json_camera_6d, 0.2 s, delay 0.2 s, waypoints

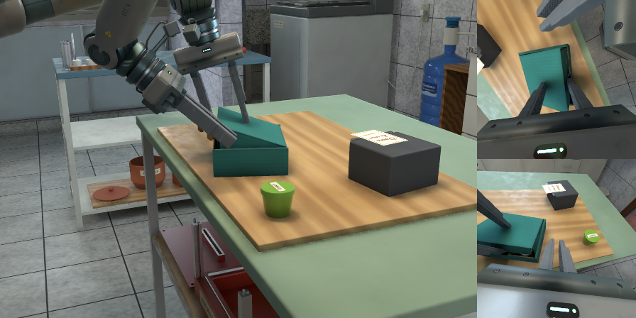R -19 -38 964, 76 61 22, 2 31 -95, 13. L -19 -78 1097, 28 91 31, -96 27 8, 56. Base. Camera 377, -2 -95 -32
{"right": {"position": [-0.019, -0.038, 0.964], "rotation": [0.651, -0.724, -0.227, 0.018, 0.314, -0.949], "gripper": 0.013}, "left": {"position": [-0.019, -0.078, 1.097], "rotation": [0.012, 0.318, -0.948, -0.960, 0.268, 0.078], "gripper": 0.056}, "base": [0.000, 0.000, 0.000]}

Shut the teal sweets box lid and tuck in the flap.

{"right": {"position": [-0.020, -0.038, 0.964], "rotation": [0.656, -0.720, -0.228, 0.016, 0.314, -0.949], "gripper": 0.013}, "left": {"position": [-0.020, -0.073, 1.099], "rotation": [0.012, 0.319, -0.948, -1.000, 0.029, -0.003], "gripper": 0.056}, "base": [0.000, -0.001, 0.000]}
